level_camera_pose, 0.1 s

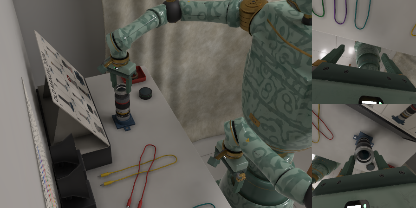R -115 888 1051, 0 100 0, -86 0 51, 56. L 251 956 693, 0 100 0, -40 0 92, 110. Base. Camera 1874, 1 68 73, 100 -2 0
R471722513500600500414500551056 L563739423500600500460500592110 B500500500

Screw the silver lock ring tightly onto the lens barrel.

R471723513500600500414500551046
